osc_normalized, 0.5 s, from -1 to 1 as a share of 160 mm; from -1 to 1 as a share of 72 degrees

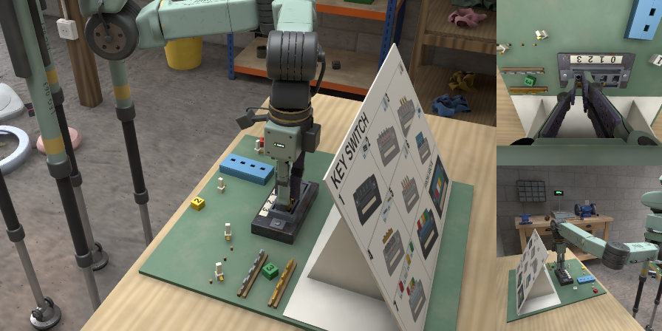R 706 -245 83, 0 0 -100, 1 100 0, 10. Base. Camera 917 -904 642, -31 74 -59, 92 39 -1

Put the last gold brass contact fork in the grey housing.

[0.000, -0.007, -0.023, 0.000, 0.000, 0.000, 1.00, 0.000, 0.000, 0.000]
